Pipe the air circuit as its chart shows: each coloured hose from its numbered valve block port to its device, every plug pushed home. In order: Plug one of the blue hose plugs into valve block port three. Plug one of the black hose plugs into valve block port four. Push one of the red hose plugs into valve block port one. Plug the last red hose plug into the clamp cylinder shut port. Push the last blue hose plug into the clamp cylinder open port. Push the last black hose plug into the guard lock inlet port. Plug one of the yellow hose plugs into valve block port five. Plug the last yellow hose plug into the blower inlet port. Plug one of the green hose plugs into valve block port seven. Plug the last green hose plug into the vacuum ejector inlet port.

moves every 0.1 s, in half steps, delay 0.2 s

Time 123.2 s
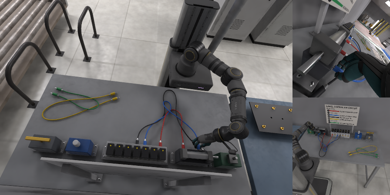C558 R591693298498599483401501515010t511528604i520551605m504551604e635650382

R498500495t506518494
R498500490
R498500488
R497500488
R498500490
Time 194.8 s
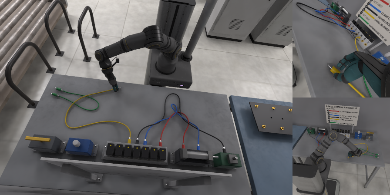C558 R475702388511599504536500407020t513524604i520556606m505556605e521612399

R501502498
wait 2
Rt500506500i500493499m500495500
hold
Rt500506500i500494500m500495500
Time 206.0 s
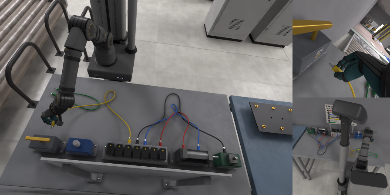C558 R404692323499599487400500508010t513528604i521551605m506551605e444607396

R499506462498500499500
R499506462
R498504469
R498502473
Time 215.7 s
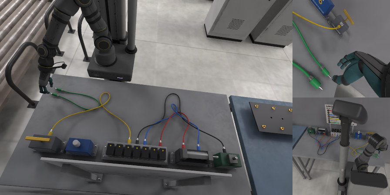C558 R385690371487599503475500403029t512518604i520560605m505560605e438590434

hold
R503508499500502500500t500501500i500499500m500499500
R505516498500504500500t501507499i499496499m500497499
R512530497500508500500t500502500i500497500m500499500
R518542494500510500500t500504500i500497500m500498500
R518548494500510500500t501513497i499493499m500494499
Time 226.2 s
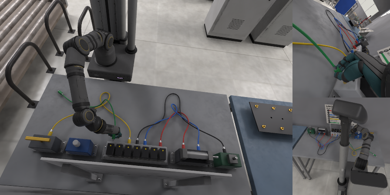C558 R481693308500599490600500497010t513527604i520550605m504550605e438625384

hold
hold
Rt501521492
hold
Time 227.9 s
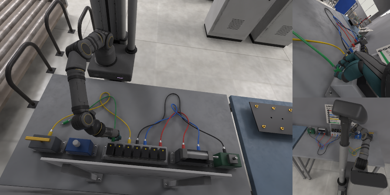C558 R481693305500599490600500497010t513528604i521550605m506551605e439628382

R489502484i496484494
R487502486
R488502486
R491502485t501526488i497482493m499484493
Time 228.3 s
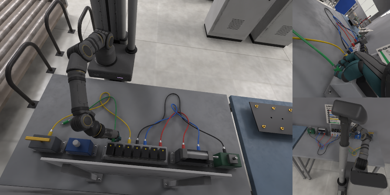C558 R480693304500599490600499498010t514530604i520552606m506552605e440630381

R494502484
R496502485
R495502487
R493502486
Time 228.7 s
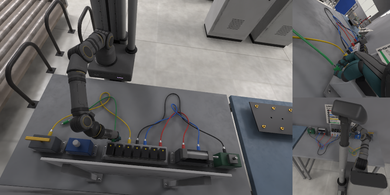C558 R480693303500599490600499498010t517530604i523552606m509552605e440631381

hold
hold
Rt497525488m495485493
hold
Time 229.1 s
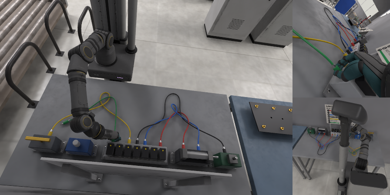C558 R480692303500599490600499497010t517530604i523552606m510552605e441631380

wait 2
R493502491
R494502489
R493502486
hold
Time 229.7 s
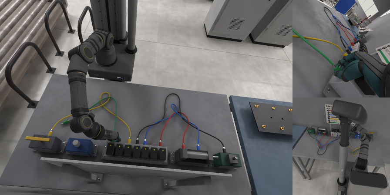C558 R480692303500599490600499497010t515530604i522552606m507552606e441632380

R492502483
hold
Rt500526487i495483493
hold
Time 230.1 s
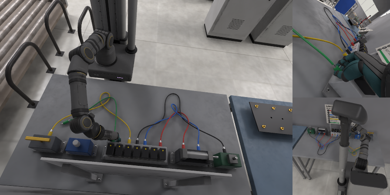C558 R480692302500600490600499498010t516530604i523552606m507552606e441633380

hold
hold
hold
R494502493
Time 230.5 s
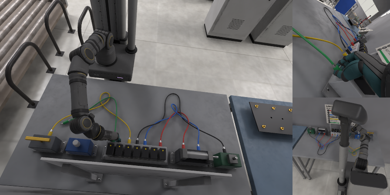C558 R480692302500600490600499498010t518531604i522553606m507552606e442633380

R494502498499502502500
R497500503
R497500507
R497500507
R498500506
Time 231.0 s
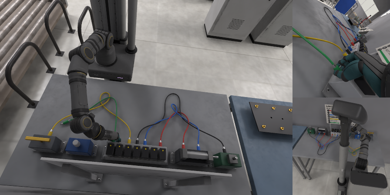C558 R480692302500599490600500497010t517531604i522553606m506552606e441631381

hold
hold
Rt502526487
hold
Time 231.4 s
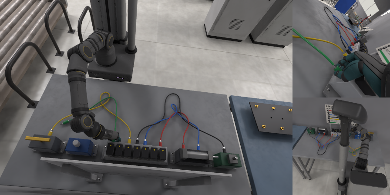C558 R480692303499599489600500497010t515530604i521552606m506552606e440630381

Rt502520492i497487496m499488495
Rt500507498i499496499m500496499
R497500501t500499500i500501500m500501500
Ri500501500m500501500
Rt500499500i500502500m500502500
Rt500498500i500502500m500502500
Rt500494500i500505499m500505499
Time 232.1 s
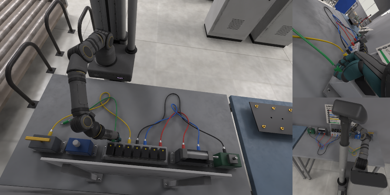C558 R480693303499599490600500497014t515528604i521555606m506555606e440630381

Rt499491500i499506499m499507499
Rt498493500i499504499m499504499
hold
Rt499498500
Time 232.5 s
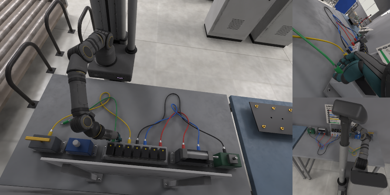C558 R480693303499599490600500497027t514521604i521560605m505561605e440630381

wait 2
R500496500
R497488501i500499500
R494474504500502500500
R485460509500506500500
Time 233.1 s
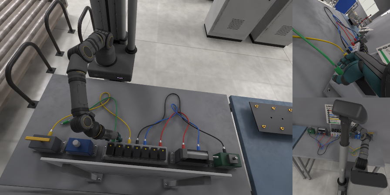C558 R480692303499599490600500497029t513519604i520561605m505561605e440630381

R465450520500514500500
R444446530498526499500t499500500
R419450541498536499500
R404456546500544500500
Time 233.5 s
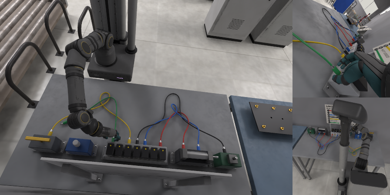C558 R476686305499599489600500491029t513519604i520560605m505561605e437623385

R394466544500546500500
R390474538500548500500
R390484529500548500500
R388492522500550500500
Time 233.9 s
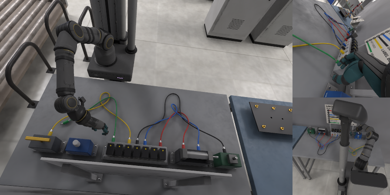C558 R460679312496599489594500467029t513519604i520560605m505561605e430611397

R389496515500550500500
R388500513499550502500
R387504515499550502500
R388510517499550502500
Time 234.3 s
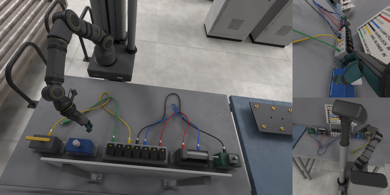C558 R443678315494599490582500443029t513519604i520560605m505561605e427605405

R388520522499550502500
R393530521499548502500
R406542521499542502500
R425550518500532500500
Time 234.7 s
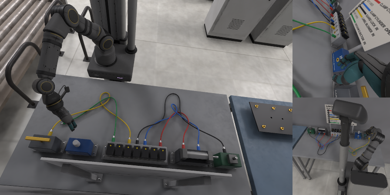C558 R426681318490599492564500423029t512519604i520560605m505561605e425603410

R449546513500522500500
R473538508
R488524503
hold
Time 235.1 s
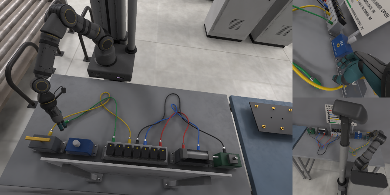C558 R416688320489599493552500415029t512519604i520560605m505561605e422604411

R498506499
hold
hold
hold
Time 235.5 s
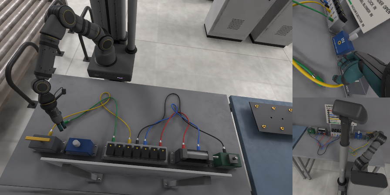C558 R415690320489599493551500414029t512519604i520560605m505561605e421605411

hold
hold
R502498501
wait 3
R502504501t500502500i500498500m500498500
R503510503i499499500m500499500
R507522509t501511498i499495499m500495499
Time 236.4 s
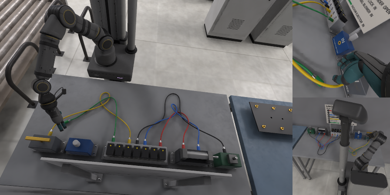C558 R416690320489599493551500414028t513519604i520559605m505560605e421605411

R509532515t500502500i500498500m500497500
R510536517t501508498i500496499m500496499
R509536519t500497501i500500501m500500501
R503528519t500503500i500499500m500498500
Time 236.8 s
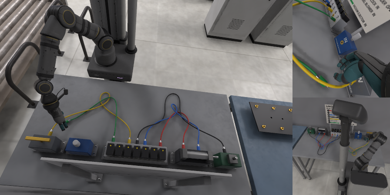C558 R417694322489599493552500414018t513525603i520556605m505556604e420606411

R498520521t499495502i500501501m500501501
R492514525i500501500
R486510529
R486508527t500499500
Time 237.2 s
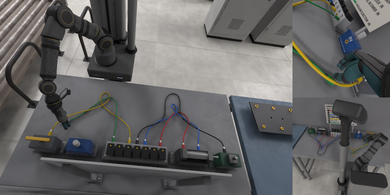C558 R417698325489599493551500414020t513523605i520556605m505556605e419606412

R487506520
R492510514t500499499
R495514507
R497518503t501498500
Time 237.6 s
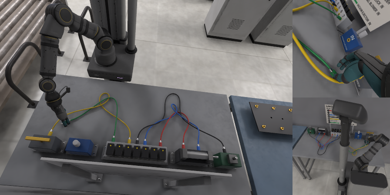C558 R415699329489599493552500414020t512524604i520556605m505557605e417606415

R499520502
R499518502t501497501
R500514500
hold
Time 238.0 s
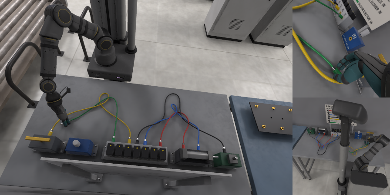C558 R415702329489599493552500414022t512522604i520556605m505557605e416607414

hold
hold
Rt501499500
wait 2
Rt501504500i500496500m500495500
R500502500t500504500
Rt500504500i500495500m500495500
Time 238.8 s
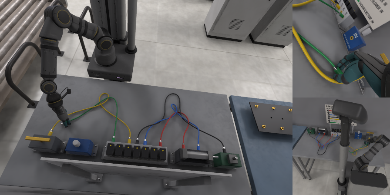C558 R415703329489599493552500414022t512522604i520556605m505557605e415608414

Rt500504500i500495500m500495500
Rt500499500i500495500m500499500
Rt500501500i500499500m500499499
Rt501509498i499496499m500495498
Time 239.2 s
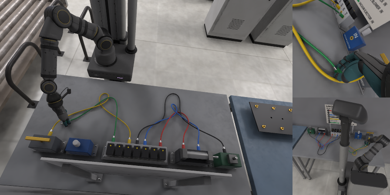C558 R415703329489599493551500414013t513526605i520552606m505551606e415608414

Rt501517494i499492497m500491496
Rt502522492i498490496m499489495
Ri498490496
hold
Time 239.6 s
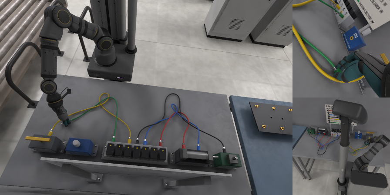C558 R415703329489599493551500414011t513527604i520551605m506550605e415608414

hold
R498502499
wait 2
R501498498
R506492496502498501500
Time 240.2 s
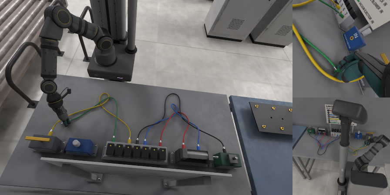C558 R415703329489599493552500414010t513527604i519550605m505550605e415608414

R514482493502494501500
R522472490500490500500
R531470489500480500500
R537472490500470500500
